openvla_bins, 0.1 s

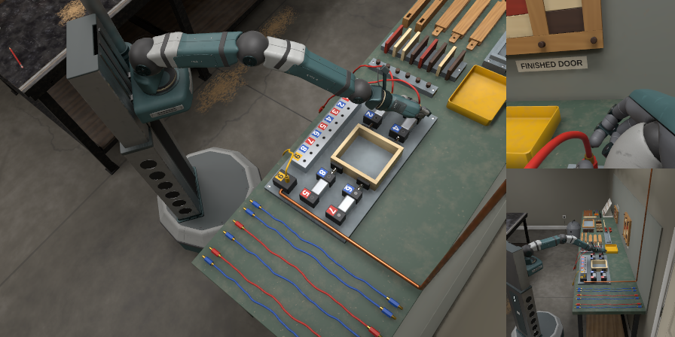R 547 -202 1378, 72 -10 69, 60 60 -53, 9, tips 18 30 107, 18 64 108, 7 44 74. Base. Camera 2100, -16 -47 -87

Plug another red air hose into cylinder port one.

128 128 128 128 128 128 9 128 128 128 128 128 128 128 128 128 128 128 128
